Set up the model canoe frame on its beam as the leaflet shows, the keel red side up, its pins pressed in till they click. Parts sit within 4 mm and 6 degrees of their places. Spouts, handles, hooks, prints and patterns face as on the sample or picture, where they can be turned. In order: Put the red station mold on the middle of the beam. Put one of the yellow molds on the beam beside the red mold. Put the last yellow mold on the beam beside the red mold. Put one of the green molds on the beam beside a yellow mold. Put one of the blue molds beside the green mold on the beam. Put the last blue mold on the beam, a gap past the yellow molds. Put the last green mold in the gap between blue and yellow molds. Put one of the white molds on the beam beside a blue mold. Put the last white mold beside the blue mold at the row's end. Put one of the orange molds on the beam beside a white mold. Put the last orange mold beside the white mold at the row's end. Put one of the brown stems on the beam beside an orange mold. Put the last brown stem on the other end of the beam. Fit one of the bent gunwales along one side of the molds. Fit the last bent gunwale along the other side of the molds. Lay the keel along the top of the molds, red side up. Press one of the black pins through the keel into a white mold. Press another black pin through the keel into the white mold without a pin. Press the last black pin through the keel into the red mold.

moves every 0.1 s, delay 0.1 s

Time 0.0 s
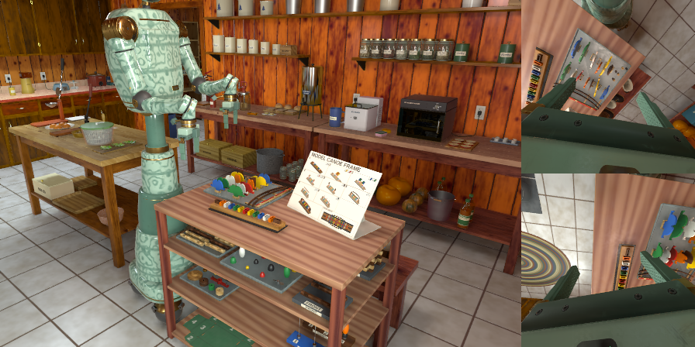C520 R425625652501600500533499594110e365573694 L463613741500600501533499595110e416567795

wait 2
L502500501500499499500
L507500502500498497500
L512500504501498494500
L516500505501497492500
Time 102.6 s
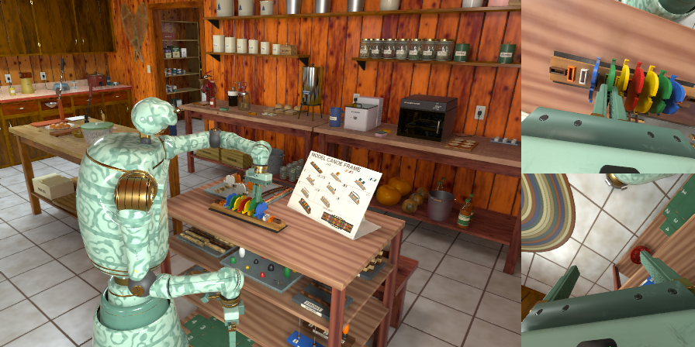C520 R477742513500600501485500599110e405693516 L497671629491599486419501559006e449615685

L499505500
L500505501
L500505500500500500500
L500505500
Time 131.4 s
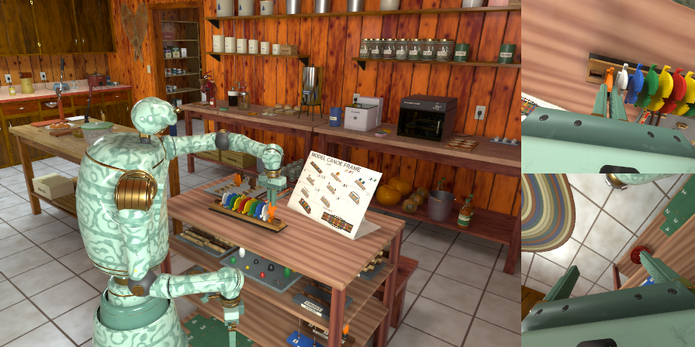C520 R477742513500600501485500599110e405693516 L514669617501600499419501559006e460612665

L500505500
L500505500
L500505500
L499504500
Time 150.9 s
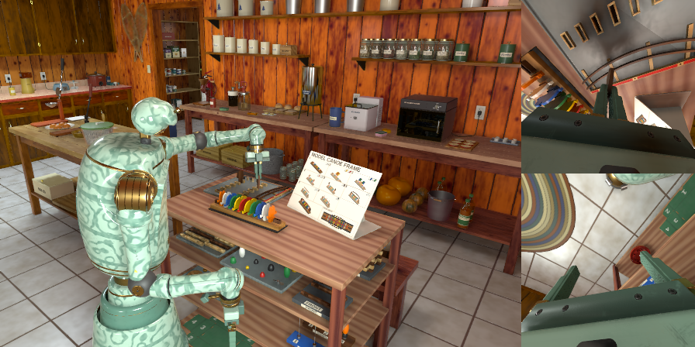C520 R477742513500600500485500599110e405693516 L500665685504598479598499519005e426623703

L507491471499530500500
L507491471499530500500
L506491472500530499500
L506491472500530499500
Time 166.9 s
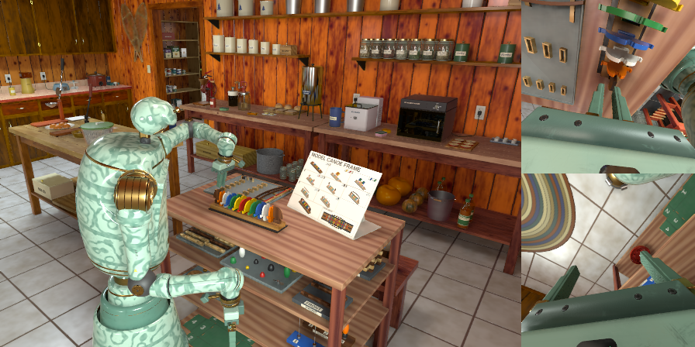C520 R477742513500600501485500599110e405693516 L458663664483598510448499414015e415607708

L530500519499472496500
L529506518499471496500e502503500
L528510518500470496500
L528512518501470495500
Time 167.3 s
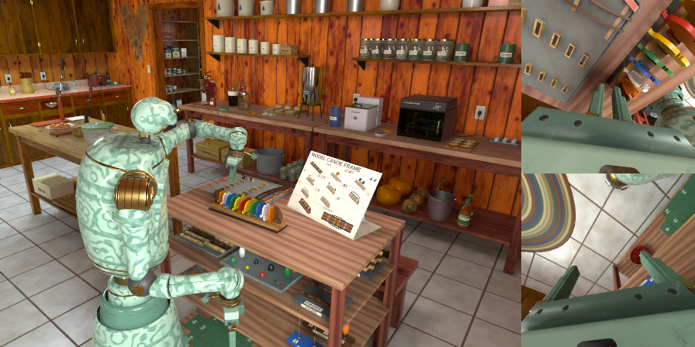C520 R477742513500600501485499599110e405694516 L471664672485599501488499401015e417609707

L527514517501471495500
L527515518501471495500
L528515518502471495500
L528515518502470496500
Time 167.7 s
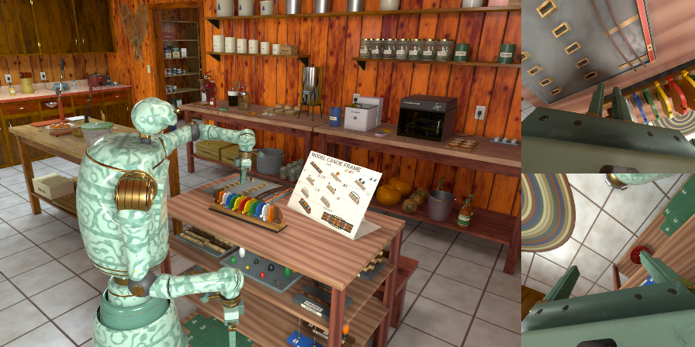C520 R477742513500600501485500599110e405694516 L483670680492600497532500405015e420613706

L527514518503470496500
L528513519503471496500
L528514519503474496500
L527515519503478497500
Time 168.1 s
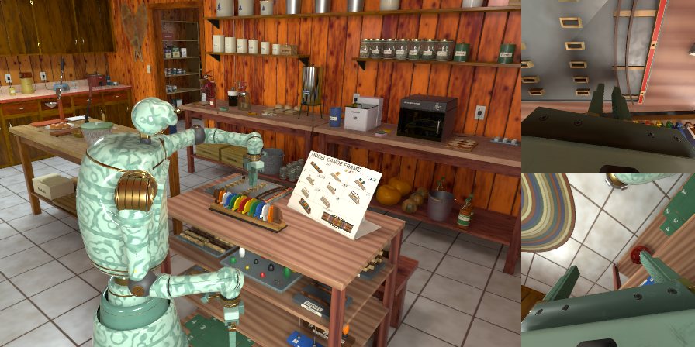C520 R477742513500600501485500599110e405694516 L495676689498600498569500428015e426617703

L521515514502487498500
L513513509501495499500
L506510504
L502506501
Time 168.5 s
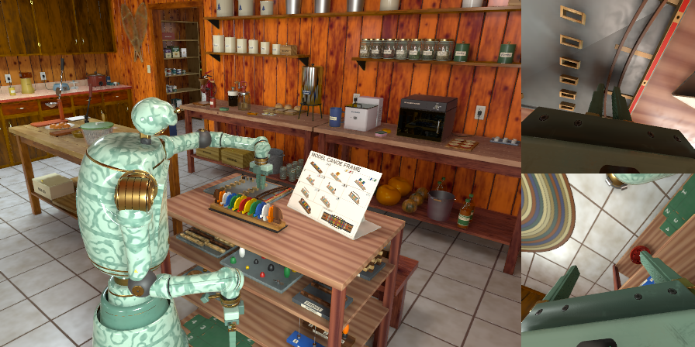C520 R477742513500600500485500599110e405694516 L503681694500600499580500440015e431619700

L500504500
hold
hold
hold
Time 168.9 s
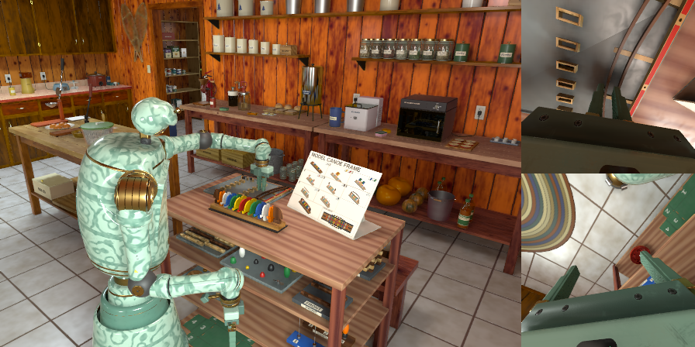C520 R477742513500600501485500599110e405694516 L503683694500600500580500440015e432620700

hold
L499507500501500500500
L499513500
L499513500
L499509500
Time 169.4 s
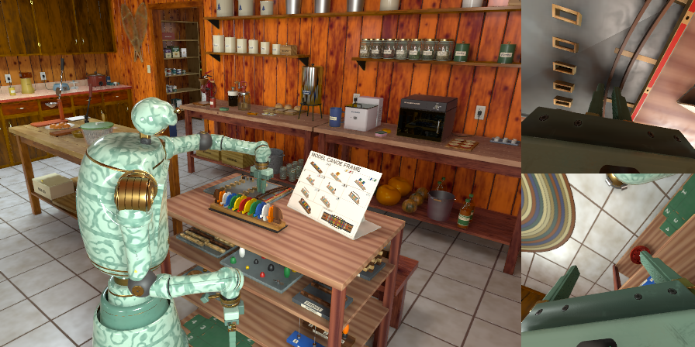C520 R477742513500600501485500599110e405694516 L503688695500600501580501440015e432622699

L499505500
L500503500
hold
hold
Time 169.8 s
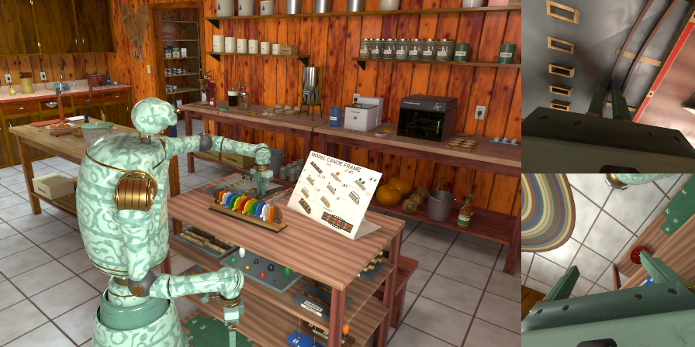C520 R477742513500600501485500599110e405694516 L503689695500600501580501440015e432623699

L499499500500500499485
hold
hold
hold
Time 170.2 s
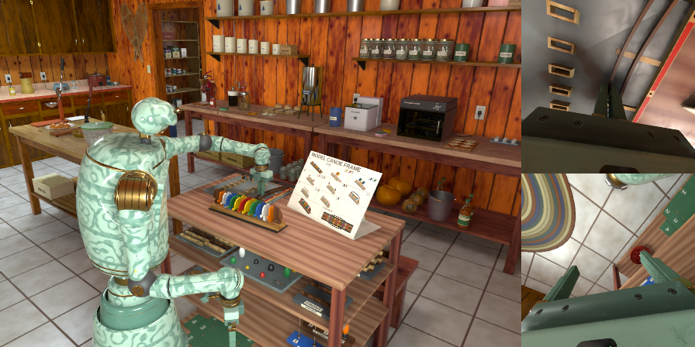C520 R477742513500600501485500599110e405694516 L503689695501600501580500440004e431623700

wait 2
L500489500
L500476500
L499461500
L499452499
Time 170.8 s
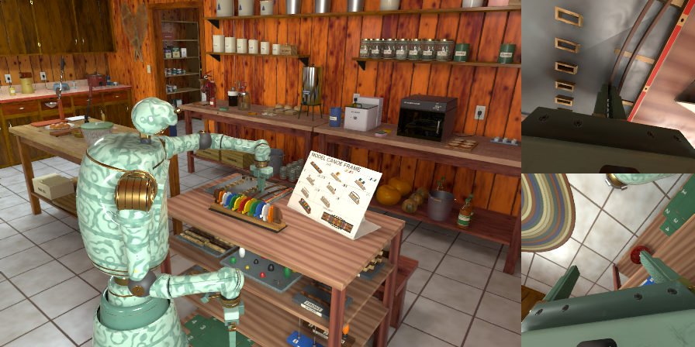C520 R477742513500600501485500599110e405694516 L503680695501600501580500440004e431619700

L498452494500501501500
L497459488500505501500
L495469481500514500500
L493478476500524500500
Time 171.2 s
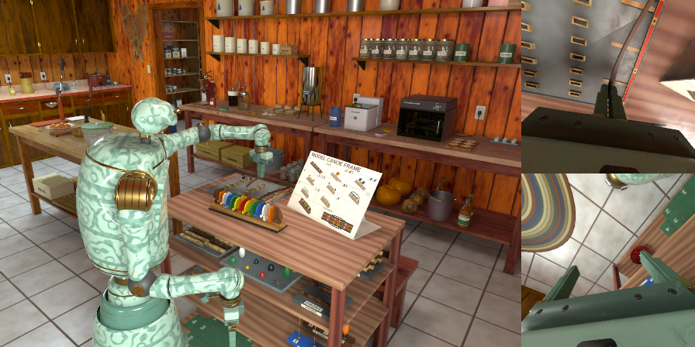C520 R477743513500600501485500599110e405694516 L502663691501600501576500436004e430612701

L492486474500528500500
L492490473500529501500
L492494472499529501500
L492496471499530500500
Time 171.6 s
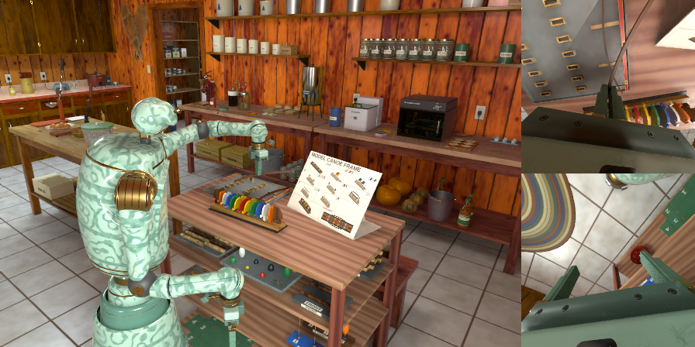C520 R477742513500600501485500599110e405694516 L498657678501600501538500408004e430607701

L492498472499530500500
L492500472500529500500
L492502472500529500500
L492504472499529500500
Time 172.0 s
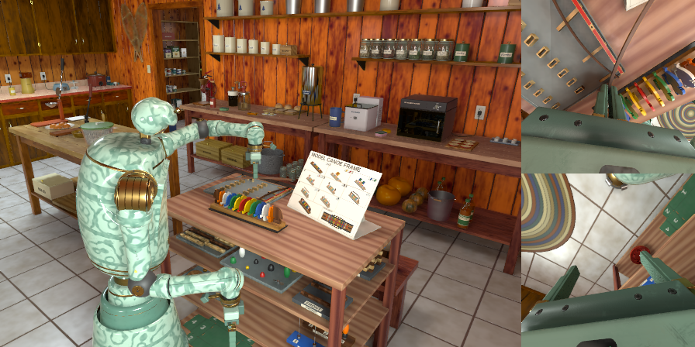C520 R477742513500600501485500599110e405694516 L495658666501600501494501400004e431606700

L492507473499529501500
L492510474500528501500
L493515475500525500500
L493520476500521500500
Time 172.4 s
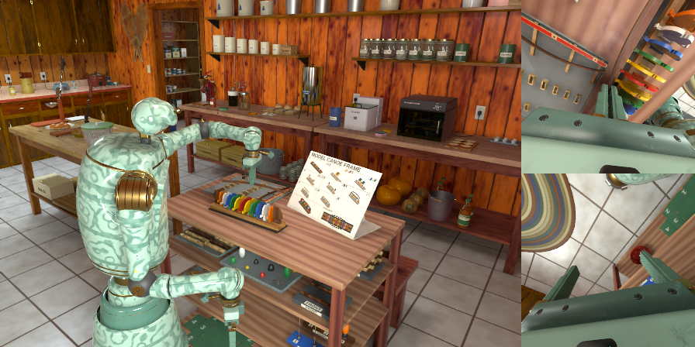C520 R477742513500600501485500599110e405694516 L492661655500600500457500410004e433607698

L495520484499512500500
L497517492
L499511497
L500506499
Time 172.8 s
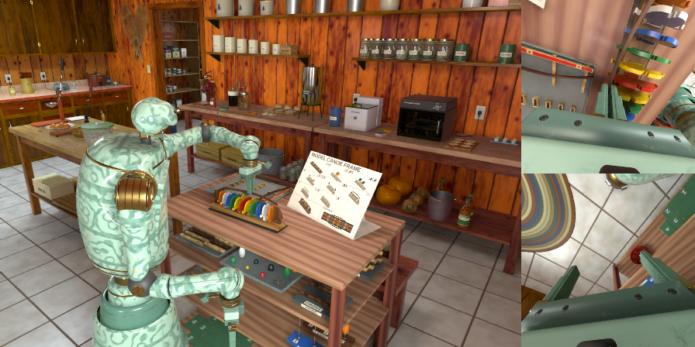C520 R477742513500600501485500599110e405694516 L491670649500600499444500417004e436611697

L500503499
L499502500
hold
hold
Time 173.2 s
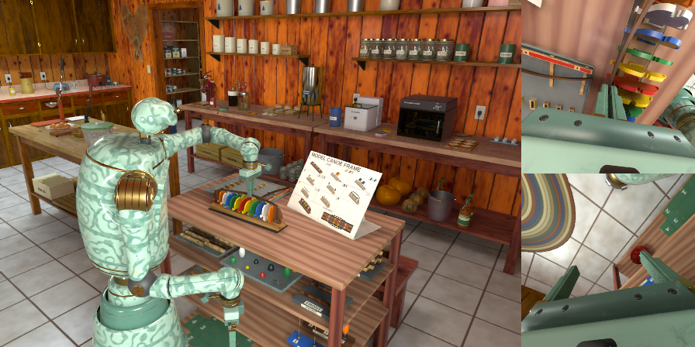C520 R477742513500600501485500599110e405694516 L491671649500600499445500417004e436612697

hold
L499500500
L499502500
L499504500
L499505500
L499505500
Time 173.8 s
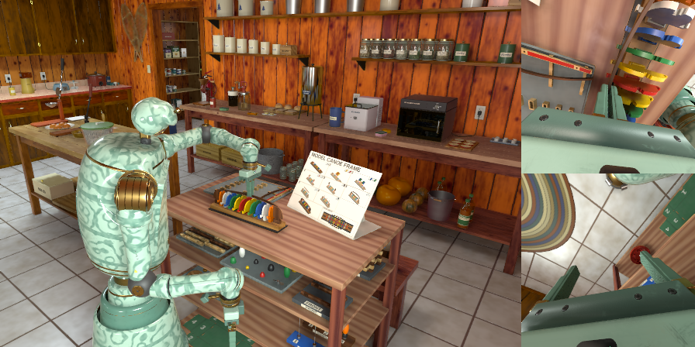C520 R477742513500600501485500599110e405694516 L490672649500600499445500417004e436612697

L499504500
L500504500
L500504500
L500505500
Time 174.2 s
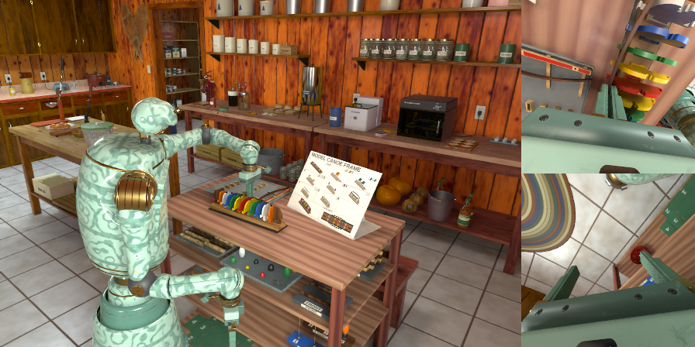C520 R477742513500600501485500599110e405694516 L490674649500600499445500417004e436613697

L499505500
L499505500
L499505499
L499505499
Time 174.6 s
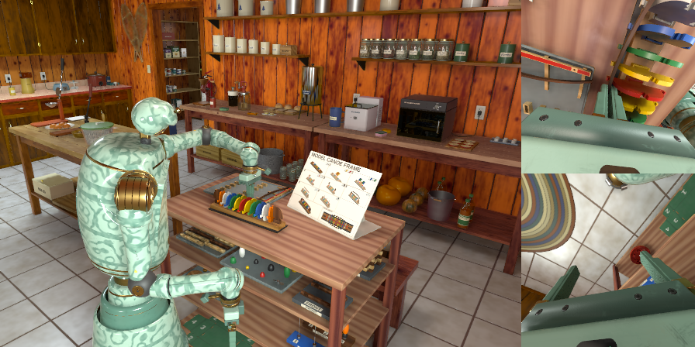C520 R477742513500600501485500599110e405693516 L491677650501600500445500417004e436614697

L500499500500500500500
L499498499
hold
hold
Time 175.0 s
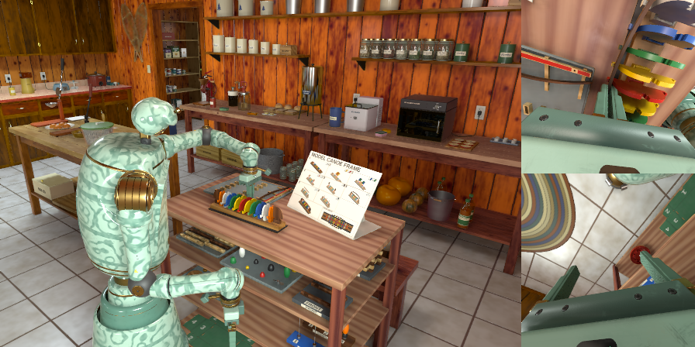C520 R477742513500600501485500599110e405694516 L491677650501600500445500417004e436614697

hold
hold
L499494499
L499489499
L499489500
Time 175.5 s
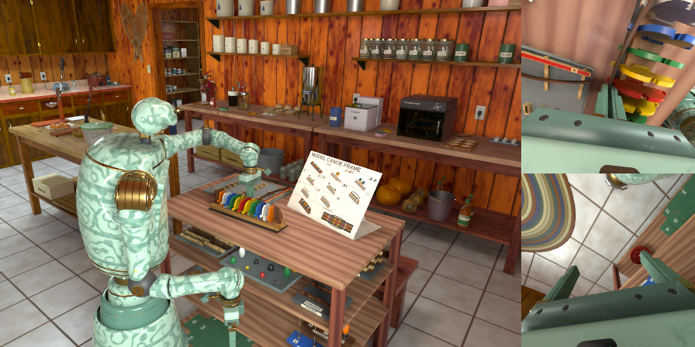C520 R477742513500600501485500599110e405694516 L490675649501600500445500417004e436613697

L499492500499500500500
L500494500
L500496500
L499497500
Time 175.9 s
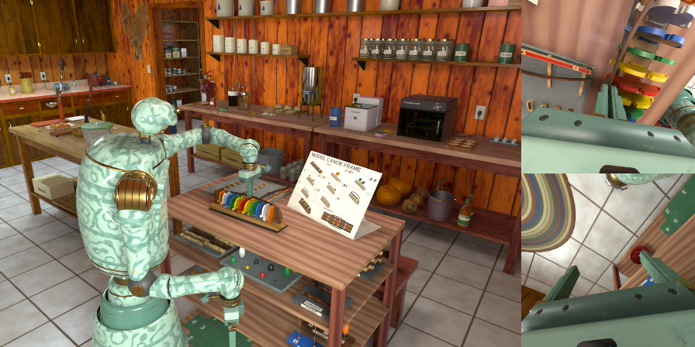C520 R477742513500600501485500599110e405694516 L490672649501600499445499417004e436612697

hold
hold
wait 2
L500502500
L500505500500499500500
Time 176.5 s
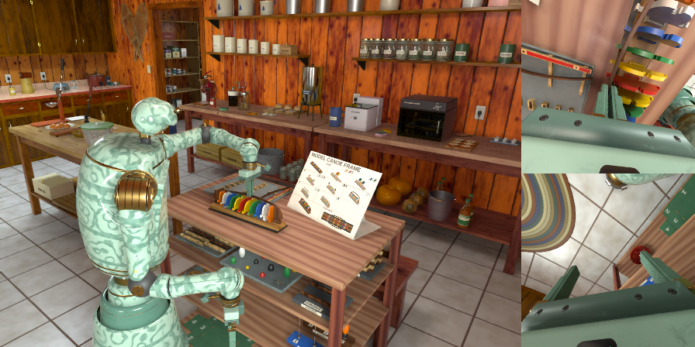C520 R477742513500600501485500599110e405694516 L490672649501600499445499417004e435612697

L500505500
L499504499
L499505499
L499505500
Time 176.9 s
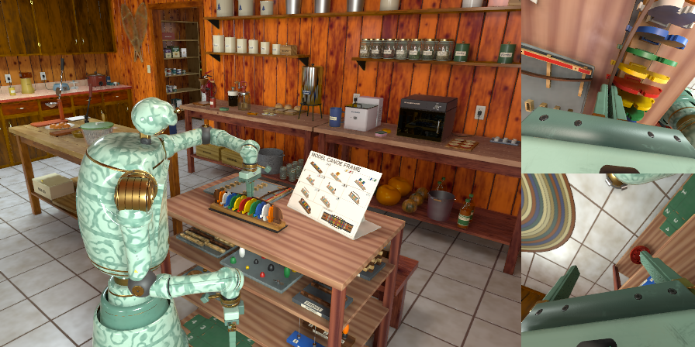C520 R477742513500600501485500599110e405694516 L490674649501600499445499416004e436614697

L500505500
L500505500
L499505499
L499506499
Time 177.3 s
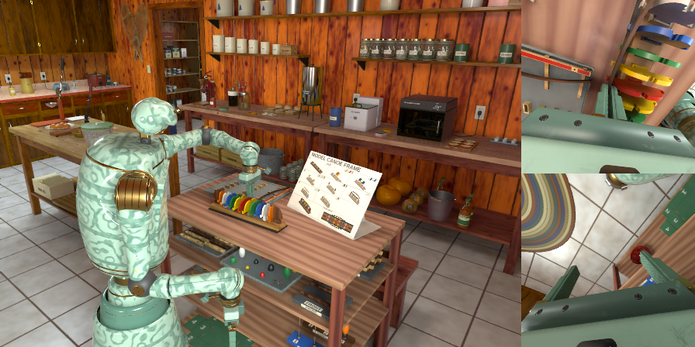C520 R477742513500600501485500599110e405694516 L491676650501600499445500416004e436614697

L499499500500500500500
hold
L499498499
hold
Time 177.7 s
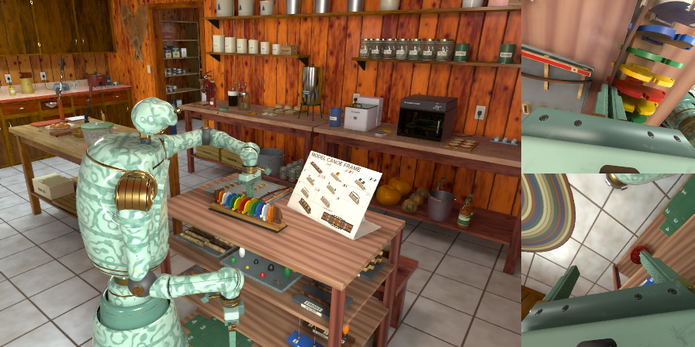C520 R477743513500600501485500599110e405694516 L490676650501600499445500416004e436614697

hold
hold
L499493499
L499488499
L499488499
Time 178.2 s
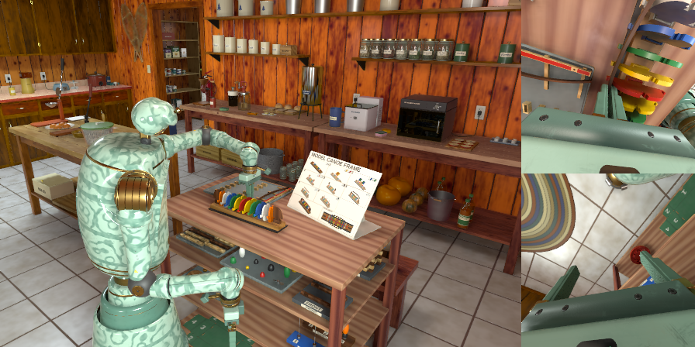C520 R477742513500600501485500599110e405694516 L490675649501600499445500416004e436613697

L499492500500500501500
L500495500
hold
L499499500
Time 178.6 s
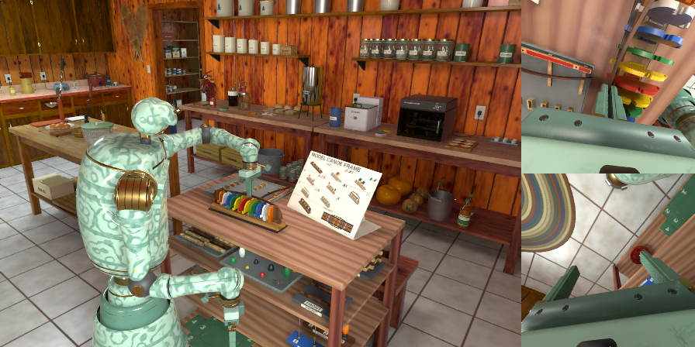C520 R477742513500600501485500599110e405694516 L490672649500600499445499416004e436612697

L499499500
hold
hold
L500501500
L500503500500501500500
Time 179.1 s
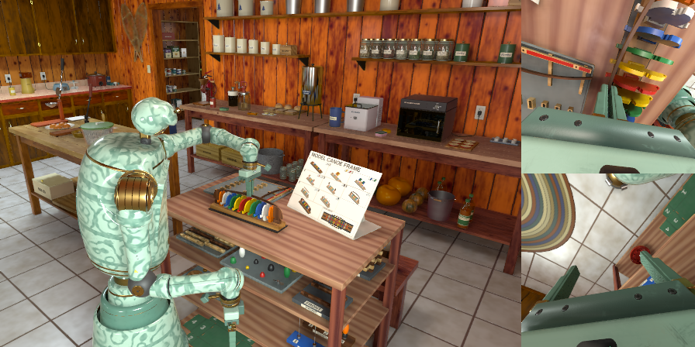C520 R477742513500600501485500599110e405694516 L490672649500600499445499416004e436612697

L500504500
L500505500
L500505500
L500505500
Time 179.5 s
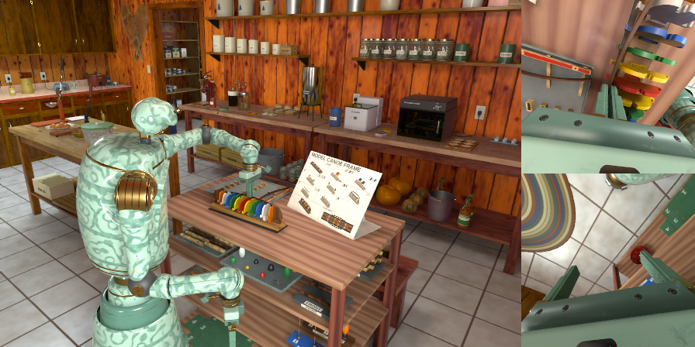C520 R477742513500600501485500599110e405694516 L490674649500600499444499417004e436613697

L500505500
L500505500
L499505499
L499505499
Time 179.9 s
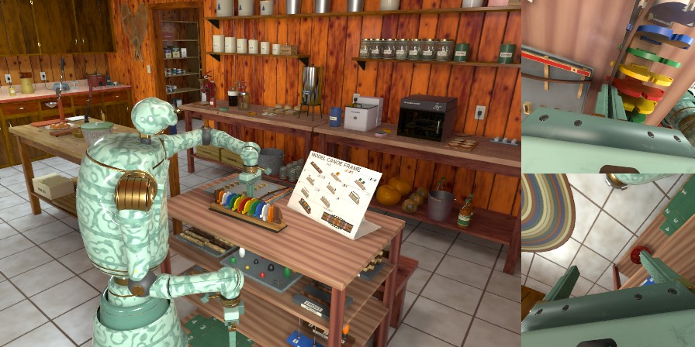C520 R477742513500600501485500599110e405694516 L491676649500600499445499417004e436614697

L499506499
L499507499
hold
L497504498
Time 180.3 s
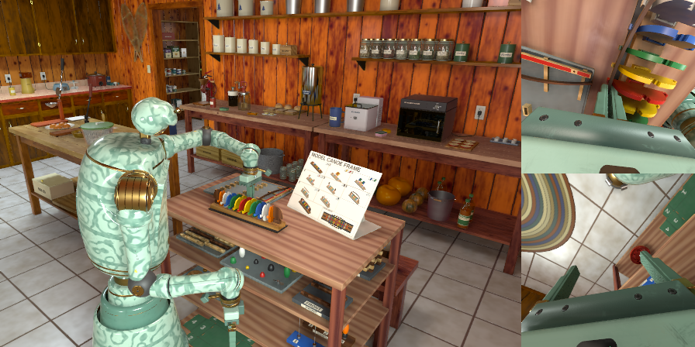C520 R477743513500600501485500599110e405694516 L491678649500600499444499417004e436615697

hold
L499500500
L499500500500500500500
L499500500500500500510
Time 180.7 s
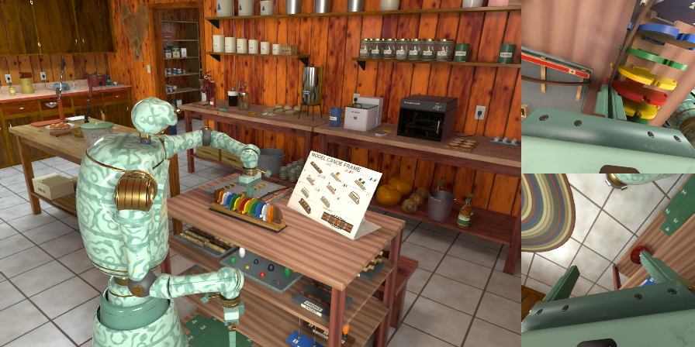C520 R477742513500600501485500599110e405694516 L491678649500600499444499417004e436616697

L500500501500500500507
L500495500
L500483500
L500472502500501500504
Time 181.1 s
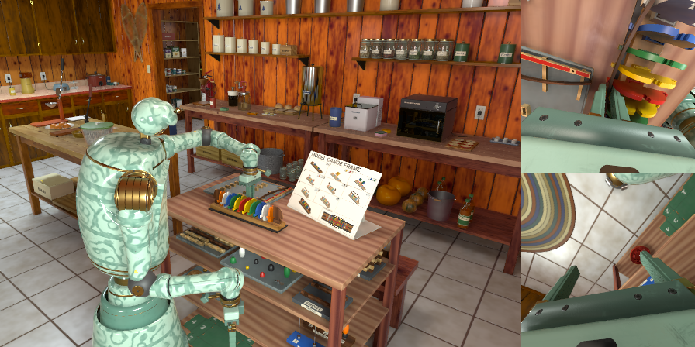C520 R477743513500600501485500599110e405694516 L491676649500600499444499417011e436614697

L503466508500503500500
L506471515500509500500
L509483522500519500500
L510494525501527500500
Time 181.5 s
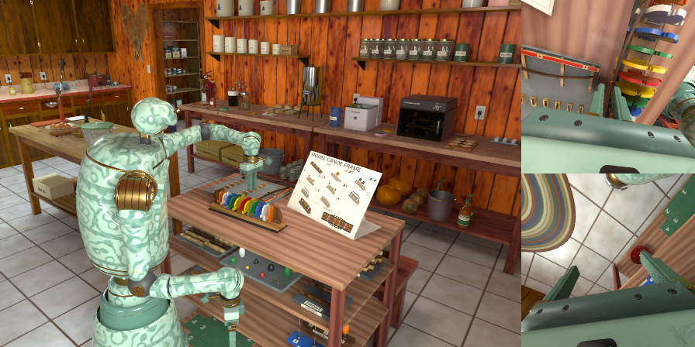C520 R477742513500600501485500599110e405693516 L492664654501600499436499423015e435609698

L510501525501530500500
L510506524500530500500
L510509523500530500500
L509511523501530500500
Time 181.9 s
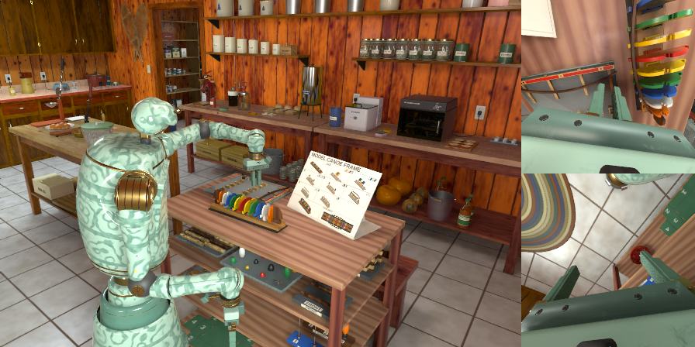C520 R477742513500600501485500599110e405694516 L497666665500600499409499458015e433607698

L509512522501530500500
L509513521500530499500
L509513521500531499500
L508512522500530500500
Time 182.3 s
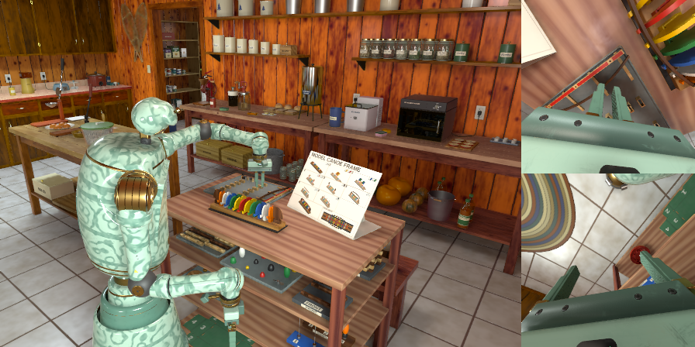C520 R477742513500600501485500599110e405694516 L501671675500600499400500502015e433608698

L509511521500530500500
L510512522501530499500
L510514524501529499500
L508514521500522500500
